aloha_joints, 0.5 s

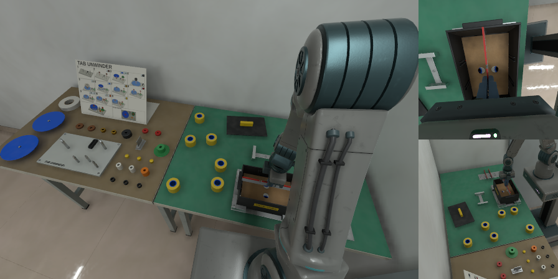R joints -19 21 -23 141 23 21 70, 374 -8 917, 0 0 -100, -100 7 0, 2. Torso joints 563. Base. Camera 0 163 1570, 64 11 -76, 17 -99 0
[-0.330, 0.366, -0.393, 2.465, 0.401, 0.361, 1.222, 0.02, 0.563, 0.000, 0.000, 0.000]

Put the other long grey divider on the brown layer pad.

[-0.230, 0.454, -0.282, 2.467, 0.491, 0.264, 1.136, 0.00, 0.563, 0.000, 0.000, 0.000]
